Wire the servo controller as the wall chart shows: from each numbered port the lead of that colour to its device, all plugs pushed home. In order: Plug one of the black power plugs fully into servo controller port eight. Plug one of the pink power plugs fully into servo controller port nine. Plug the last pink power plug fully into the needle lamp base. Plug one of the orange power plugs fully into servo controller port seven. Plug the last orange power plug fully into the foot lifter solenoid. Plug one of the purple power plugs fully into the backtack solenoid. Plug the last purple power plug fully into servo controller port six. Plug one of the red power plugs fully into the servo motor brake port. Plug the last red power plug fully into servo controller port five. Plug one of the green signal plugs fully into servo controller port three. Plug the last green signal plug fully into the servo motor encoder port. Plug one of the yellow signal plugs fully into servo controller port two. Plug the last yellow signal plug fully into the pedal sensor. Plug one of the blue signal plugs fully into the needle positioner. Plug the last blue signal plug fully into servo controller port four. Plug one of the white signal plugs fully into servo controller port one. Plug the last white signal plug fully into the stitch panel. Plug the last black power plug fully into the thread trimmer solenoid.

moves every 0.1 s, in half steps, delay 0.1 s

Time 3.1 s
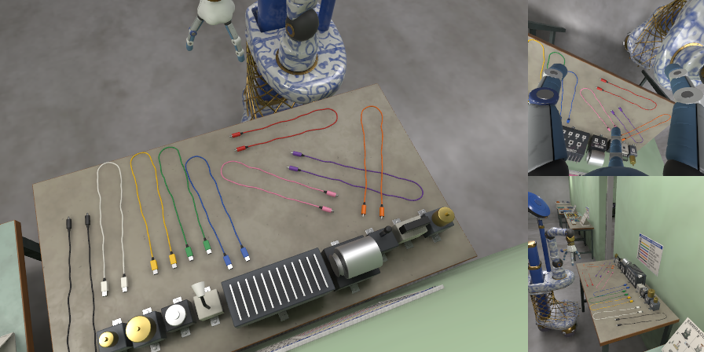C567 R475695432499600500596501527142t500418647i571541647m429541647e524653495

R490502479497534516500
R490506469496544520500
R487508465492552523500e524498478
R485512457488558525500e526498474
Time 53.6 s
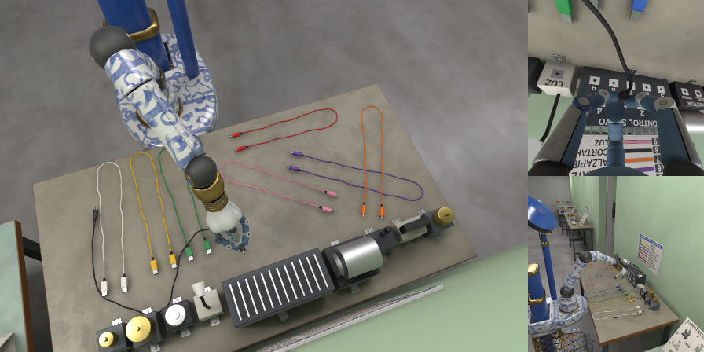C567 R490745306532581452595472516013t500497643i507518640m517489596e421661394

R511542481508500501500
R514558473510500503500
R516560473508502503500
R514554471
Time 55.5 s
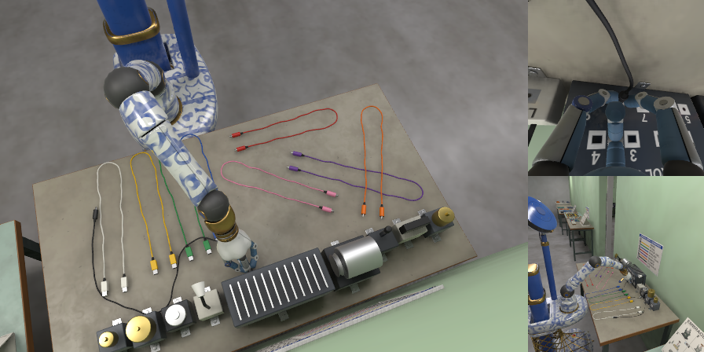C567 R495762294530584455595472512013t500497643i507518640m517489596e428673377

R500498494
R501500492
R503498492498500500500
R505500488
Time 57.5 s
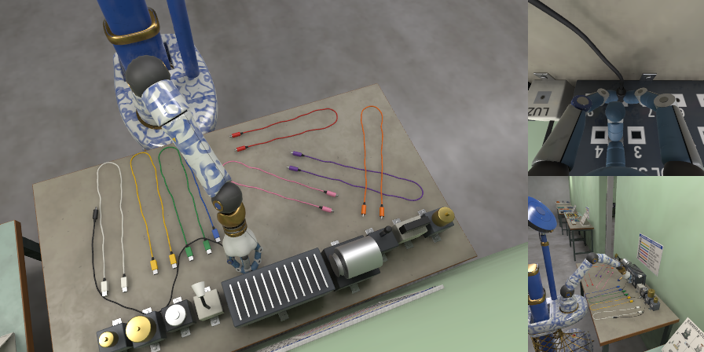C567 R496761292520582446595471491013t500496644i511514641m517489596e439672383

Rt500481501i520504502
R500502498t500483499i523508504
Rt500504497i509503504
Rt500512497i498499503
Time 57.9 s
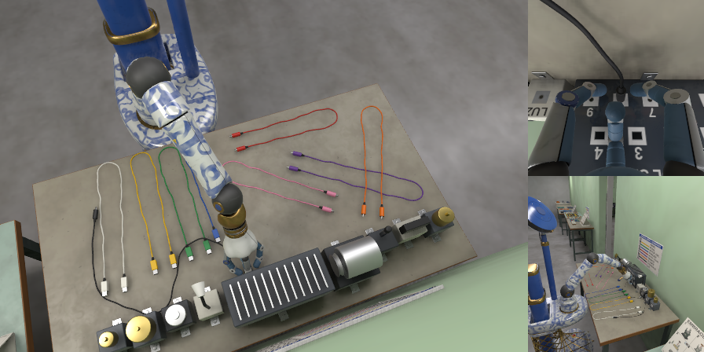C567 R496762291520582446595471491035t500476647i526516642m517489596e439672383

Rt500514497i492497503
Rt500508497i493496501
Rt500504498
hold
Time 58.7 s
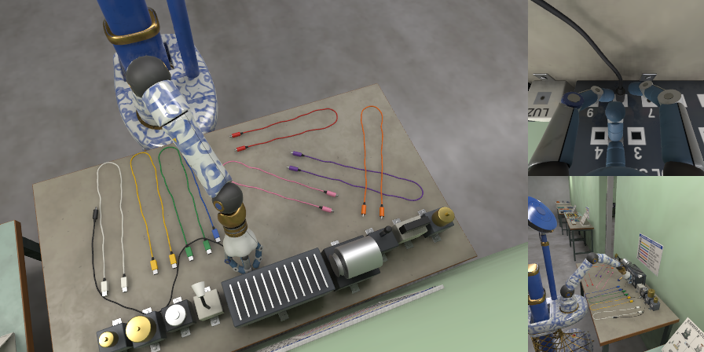C567 R496762293519582447595471490025t500488642i525515646m517489596e439672383

R497498518504500502500
R501498512502500500500
hold
R500500500502500500500
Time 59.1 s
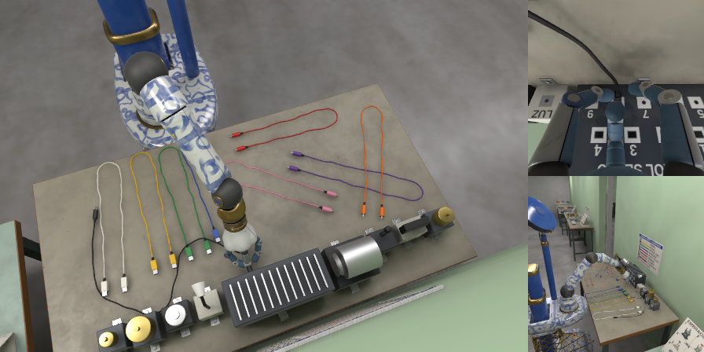C567 R496761296519584449595472490025t500488642i525515646m517489596e438670385

R500500500
hold
Rt500507501i491495501
Ri484491498
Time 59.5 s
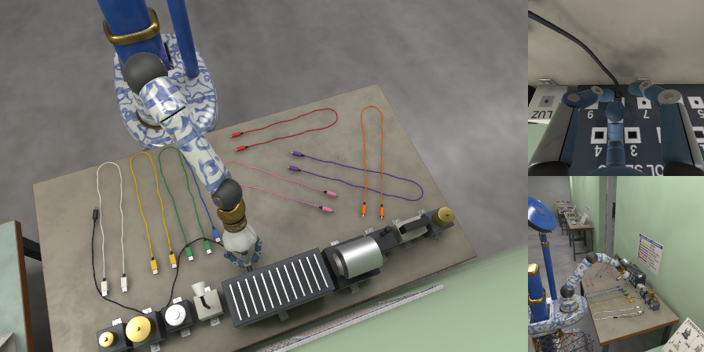C567 R496761296519584449595472489024t500489642i525514646m517489596e438671384

Ri483490496
Rt500506496i482489493
Rt500507494i482489492
Rt500506494i481488490
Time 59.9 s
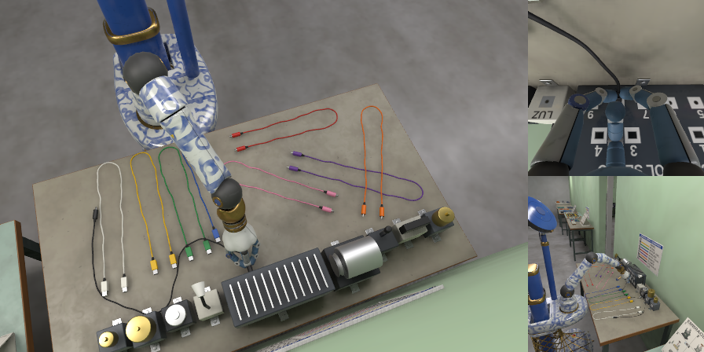C567 R495761297519584449595472489011t500493643i511507646m517489596e438670384

Rt500507494
Rt500509493
Rt500512491
Rt500515489
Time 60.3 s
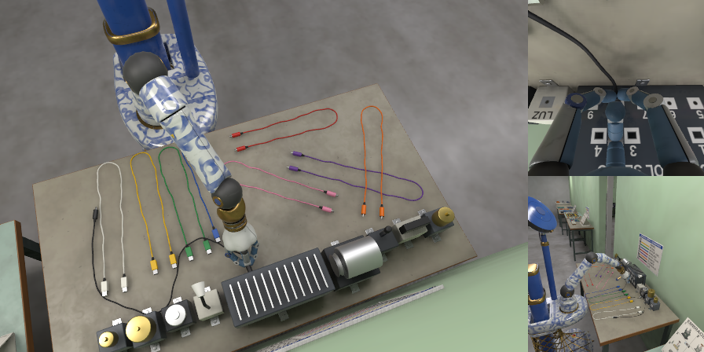C567 R496761297519584450595472489010t500492642i509505645m517489596e438670384

hold
hold
R504496494
R505492492
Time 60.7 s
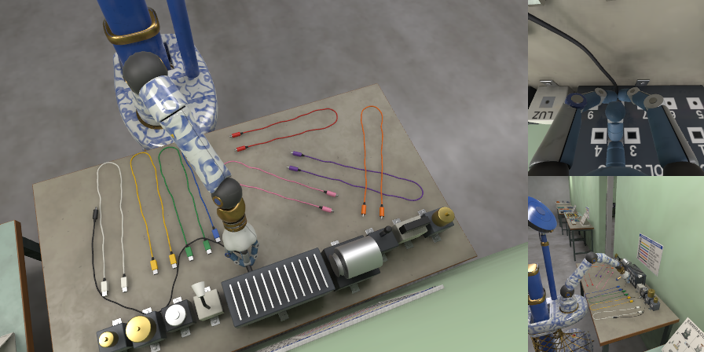C567 R495761297519584450595472489009t500493641i508507645m517489596e438670384

R507492487
R507496483t500503501
R509500481t500508498
R509502481t500514493
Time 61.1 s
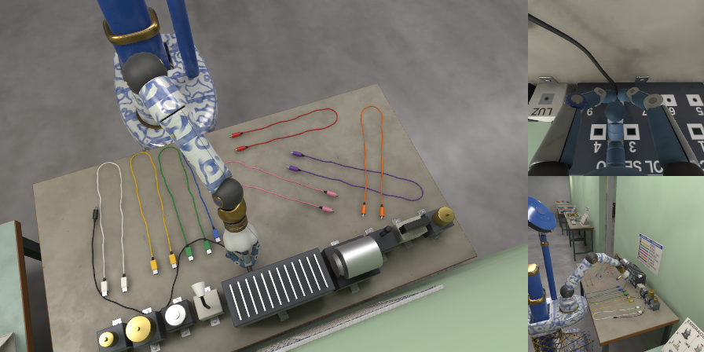C567 R496760296519584450595472489010t500491643i508505645m517489596e438671384

Rt500520487
R507500483t500521486
Rt500522485
hold
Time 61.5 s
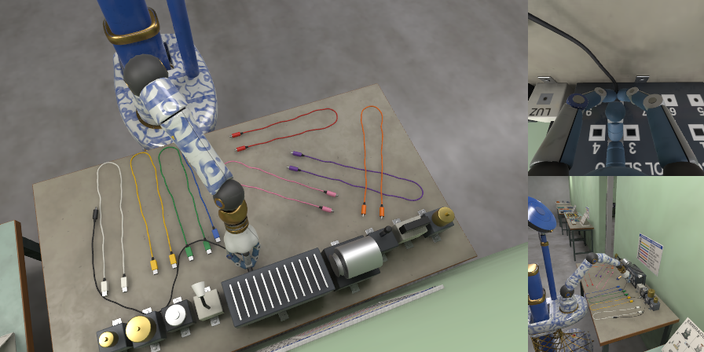C567 R496760296518585450596473489010t500492643i508506645m517489596e438672383

hold
Rt500482500i512507499
Rt500481501i512505499
R505502488t500481500i512506498
Rt500490498i513508498
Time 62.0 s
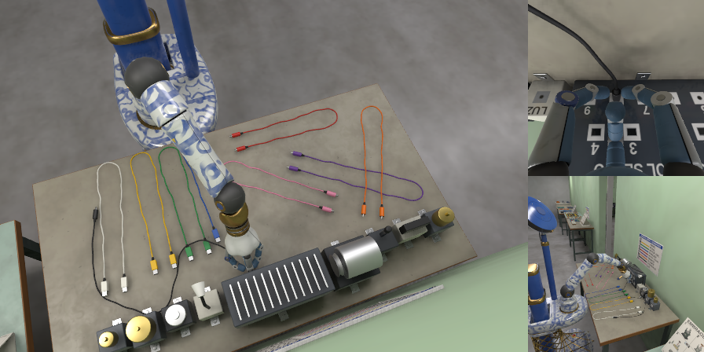C567 R497760293519584450595472489026t500477644i517510644m517489596e438672382

Rt500501499i514508502
Rt500506499i509505503
Rt500507500i503502503
hold
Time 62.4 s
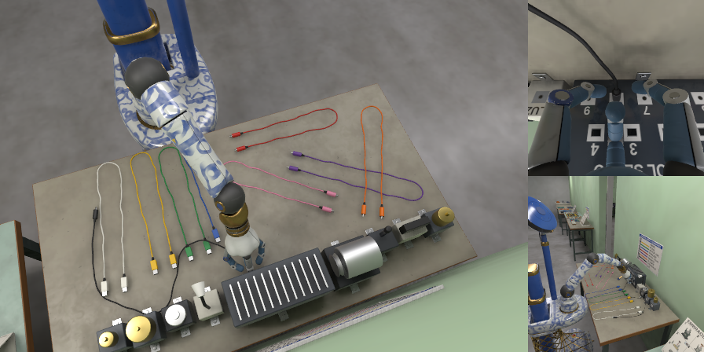C567 R497760293519584449595472489036t500477642i530517646m517489596e439672382

hold
hold
R498492504
R497482510
R492468521
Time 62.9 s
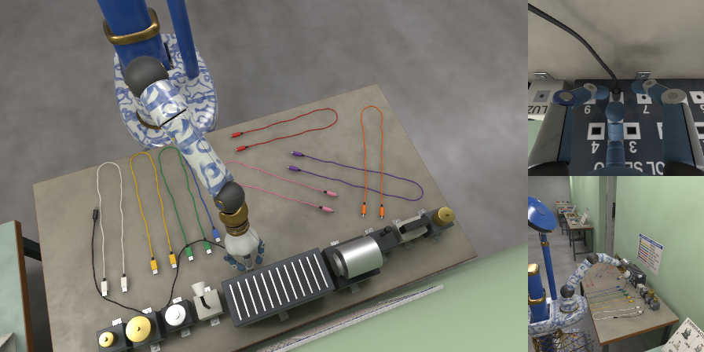C567 R497759294519584449595472489034t500479642i530517646m517489596e438672383

R488458533
R484452547
R478454558
R476464560
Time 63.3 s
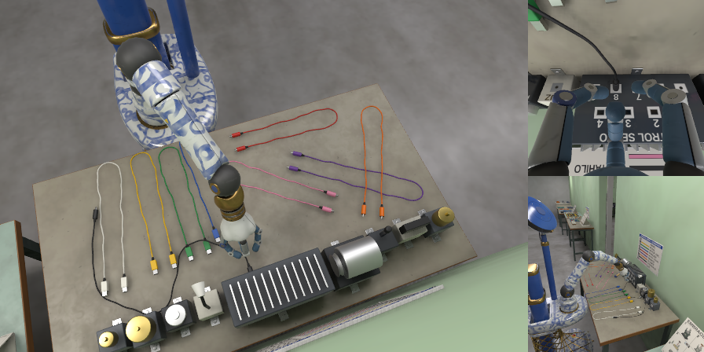C567 R494750302519584449595472490034t500479642i529517646m517489596e435666390

R480476554
R487488537
R494496521
R497500508
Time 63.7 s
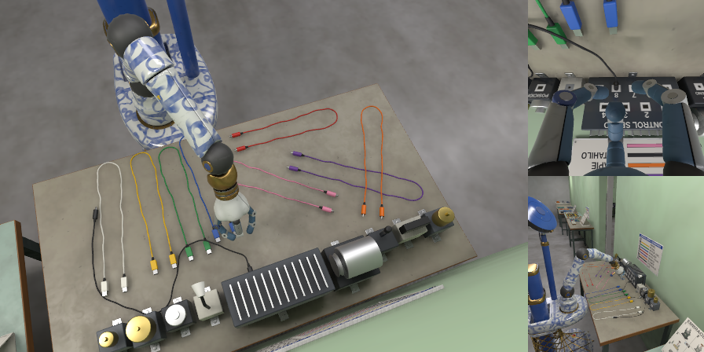C567 R491746312519584449595472490034t500479642i529517646m517489596e430660400

hold
hold
hold
B500502500
B500508500
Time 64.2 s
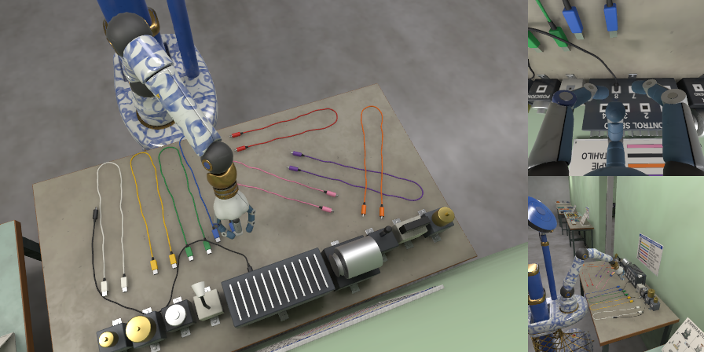C567 R490746313519584449595472489034t500479642i529517646m517489596e430659401

B500516500
B501524500
B501532500
B501538499
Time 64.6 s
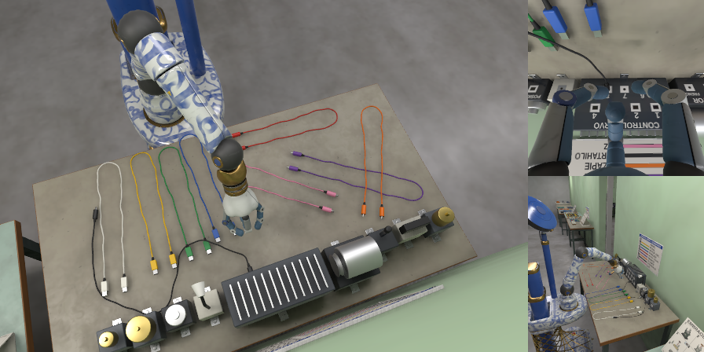C567 R496746315519584449595472489034t500479642i529517646m517489596e436659403

B500544499
B501549500
B501552500
B501553500
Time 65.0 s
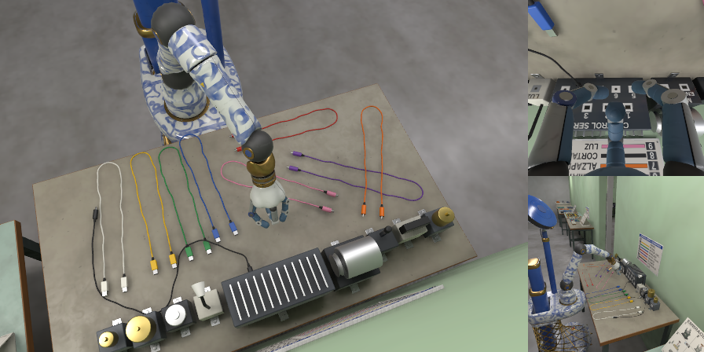C567 R516746321519584449595472489034t500479642i529517646m517489596e453659409

B501552499
B501551499
B501548500
B501543500
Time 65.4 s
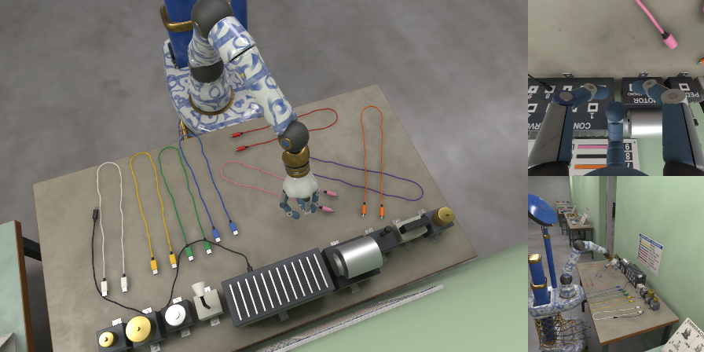C567 R534746327519584449595472489034t500479642i529517646m517489596e474659416

B500537500
B500531500
B500523500
B501515500
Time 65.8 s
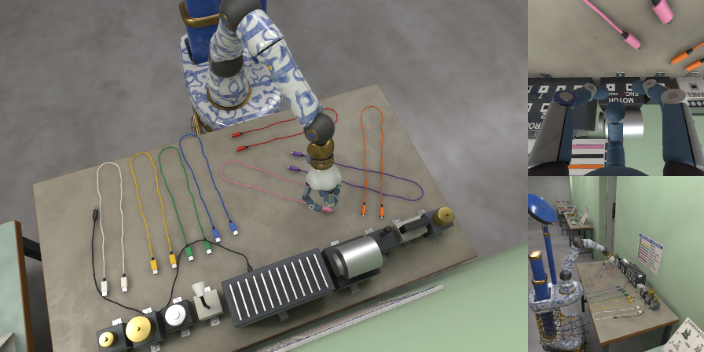C567 R551746333519584449595472489034t500479642i529517646m517489596e490659421

hold
hold
hold
hold
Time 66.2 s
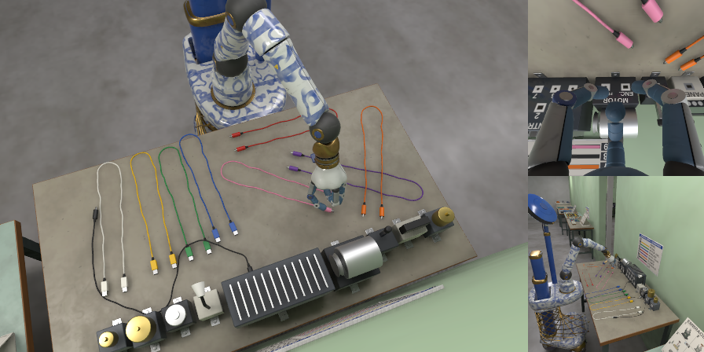C567 R553746333519584449595472489034t500479642i529517646m517489596e493659422

hold
hold
R497496510500492500500t500503495i488493489m491506516
R491496519500482500500t500497491i491494486m464521536
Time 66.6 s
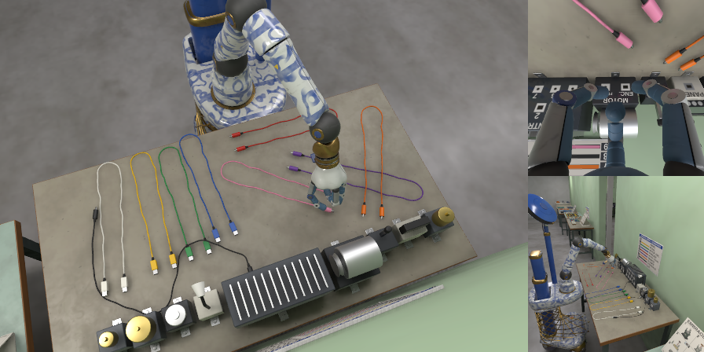C567 R553746333519584449595472489034t500479642i529517646m517489596e493659422

R489500519500472500500m465521533
R493508515500466500500t500496496i500500495m472516520
R495512510500462500500
R497512508500462500500m495503502
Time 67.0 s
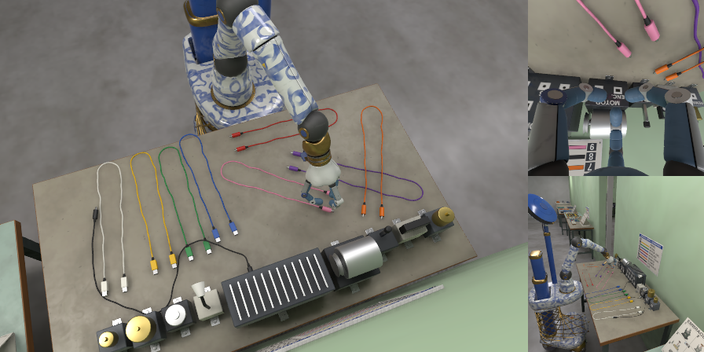C567 R552746337530584454595472510028t500477633i520511633m483510632e488658423

R496518506500462500500
R498520504500460500500
R498522504500460500500
R500522504500462500500
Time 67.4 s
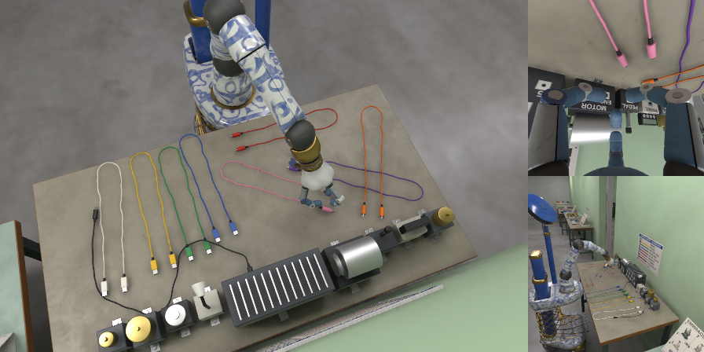C567 R552750339541584464589472537031t500477633i520512633m480512633e481659418

R502526502500462500500
R502530500500460500500
R504538500502460498500
R508542499500464498500
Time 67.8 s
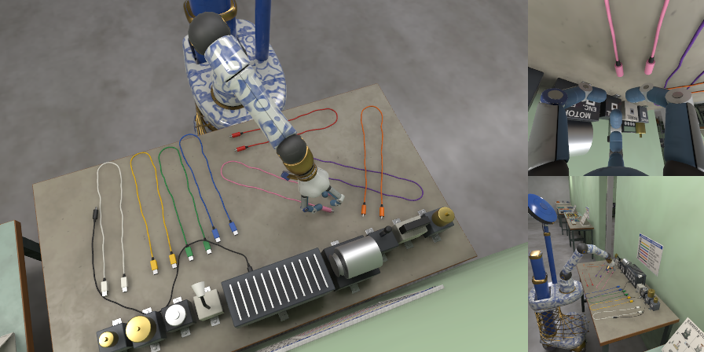C567 R552756340549584477575473561031t500477633i520512633m480512633e473665409

R512542497500474500500
R512536497500484500500
R508522497
R502508500500498500500
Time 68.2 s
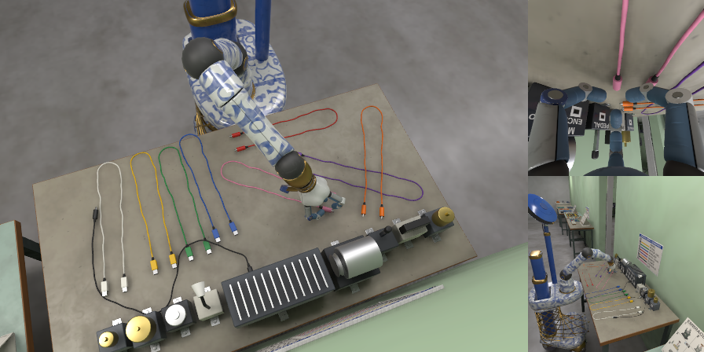C567 R555764340553584486563472572031t500477633i520512633m480512633e468673398

hold
hold
Rm510494503
Rm511493503
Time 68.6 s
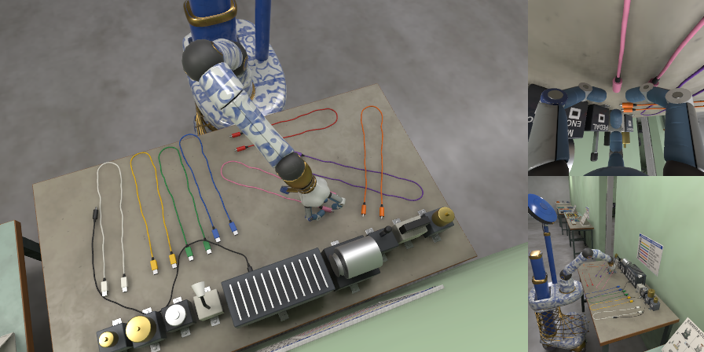C567 R555765340553584486563472573030t500477633i520512633m480511633e468674397

Rm518489485
Rm519489483
Rm517490482
Rm514492480
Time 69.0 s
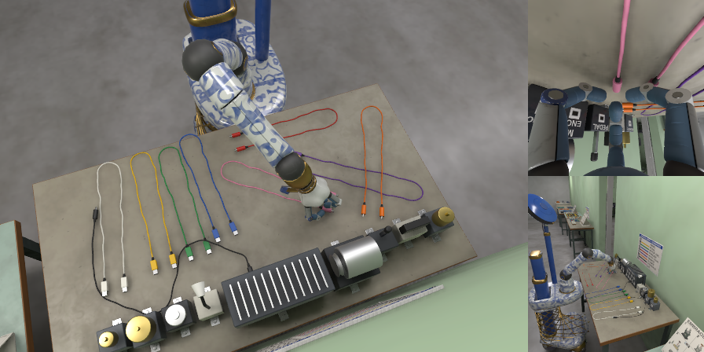C567 R555765340553584486563472573016t500477633i520512633m501499622e468674397

Rm512493479
Rm510495481
hold
hold
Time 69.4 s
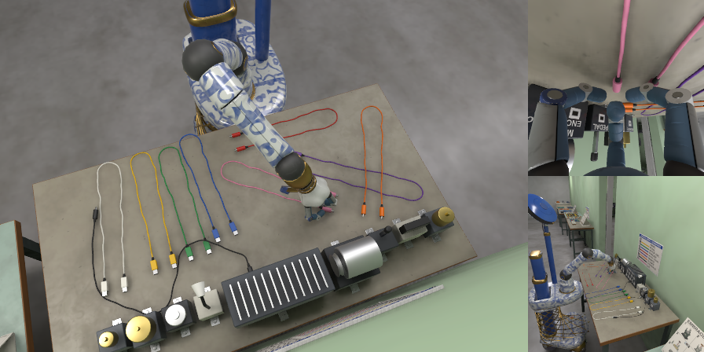C567 R555765340553584486563472573027t500477633i520512633m516491598e468674397

Rm501499498
hold
R500500500
R504504498
R506512498500502500500
R506518498
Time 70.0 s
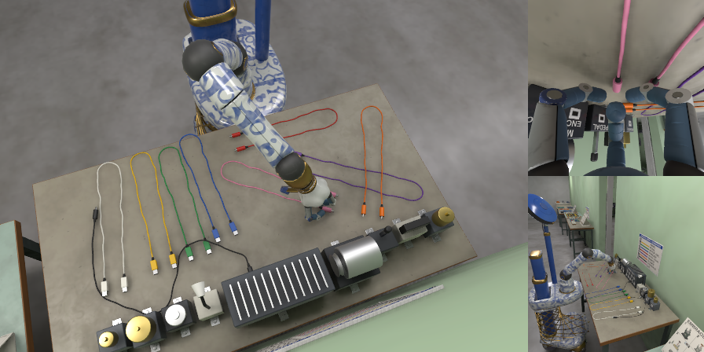C567 R555765340553584486563472573029t500477633i520512633m518490595e469674397

R506520500
R504520500
R500516500
R500508500
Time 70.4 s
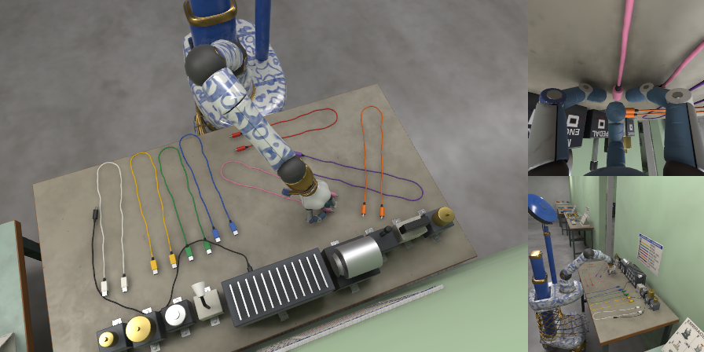C567 R556769339553584486563472572029t500477633i520512633m518490595e470676395

hold
hold
Rt500511506i489493503
Rt500516506
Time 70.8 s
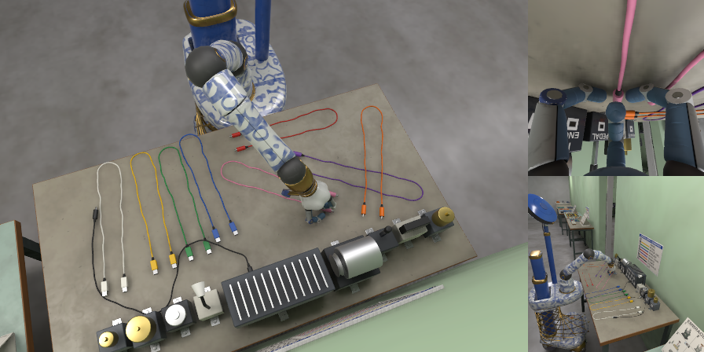C567 R556770339553584486564472572028t500477633i520511632m518490595e470676394

hold
Rt500506502
Ri495494497
hold
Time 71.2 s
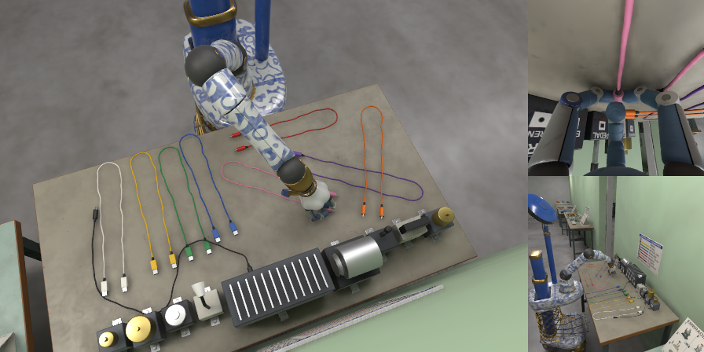C567 R556770339553584485564473572016t500489640i513510638m518490595e470676395

Ri494493496
R502506502
hold
hold
Rt500515499i487490498
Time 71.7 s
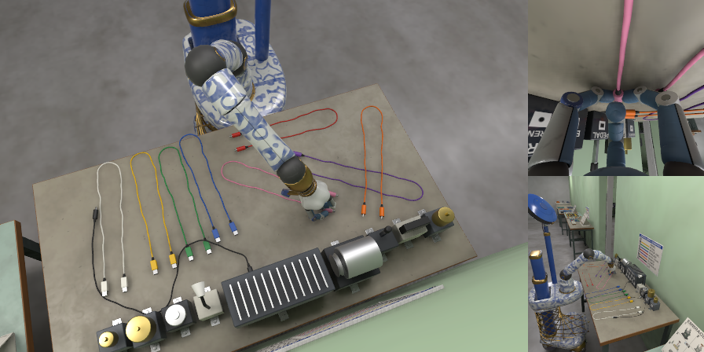C567 R556770339553584485564473572016t500489640i513510638m518490595e470676395

Rt500516498i486490496
Ri487488495
Rt500511496i487483491
hold
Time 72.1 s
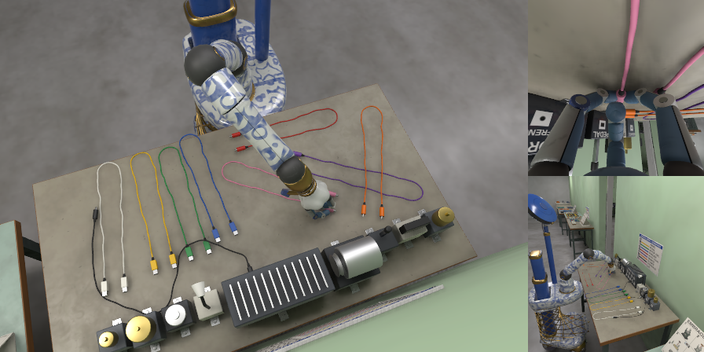C567 R556769339553584485564473572014t500495643i511515642m518490595e470676395

hold
Ri487482490
hold
hold
R502500504
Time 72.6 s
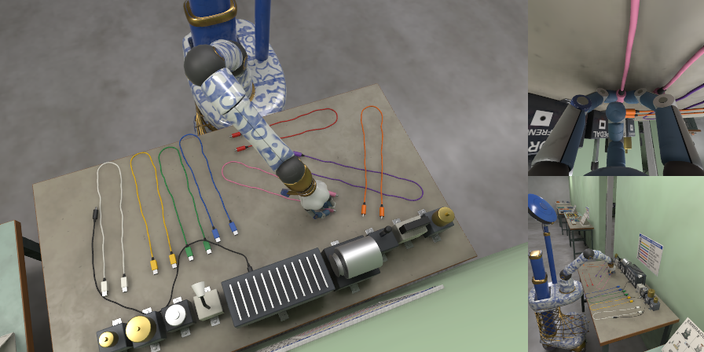C567 R556769339553584485564472572013t500495644i511515642m518490595e470676395

R498488504
R483474507
R467460509
R475440508500502500500
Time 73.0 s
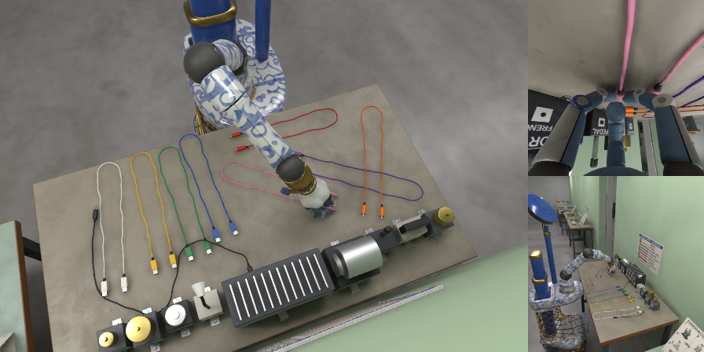C567 R554766340553584486564472572014t500493646i510513642m518490595e468674397

R494422500500504500500
R508408493500508500500
R511400489500512500500
R513394487502518500500
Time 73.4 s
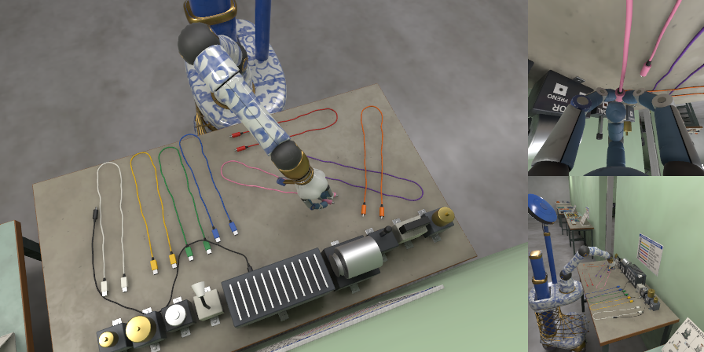C567 R552751340552584483566473570014t500493646i510513642m518490595e467668405

R513396485502524500500
R508402479500530500500
R504410476500532500500
R498424474500534500500
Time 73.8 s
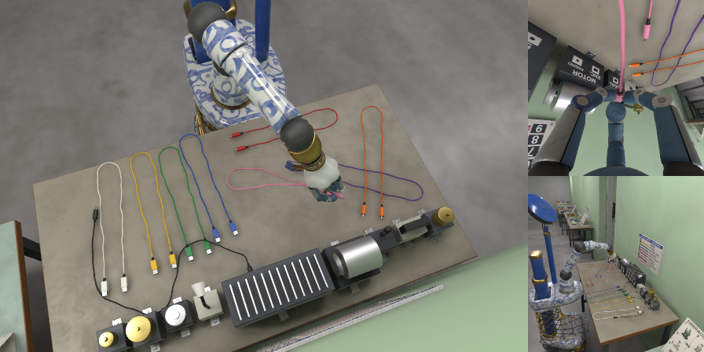C567 R554729336548584475577472557014t500493646i510513642m518490595e473661414

R490440473500536500500
R482456473498538500500
R474470472498538500500
R466482470500538500500
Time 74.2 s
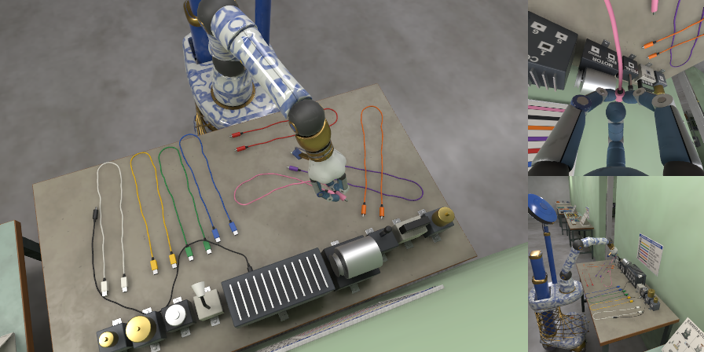C567 R552716330540584464589472535014t500493646i510513642m518490595e478659419

R458492469500536500500
R451502468500536500500
R443510466500536500500
R433522463500536500500
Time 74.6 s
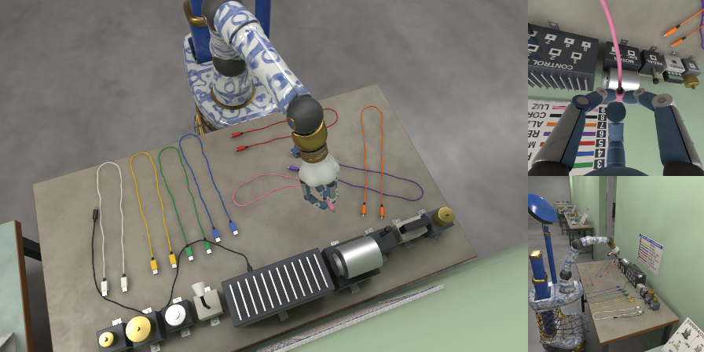C567 R543714323529584455596472510014t500493646i510513642m518490595e480658420

R425530462500536502500
R417538460500534502500
R413542460498528500500
R411546463500522500500
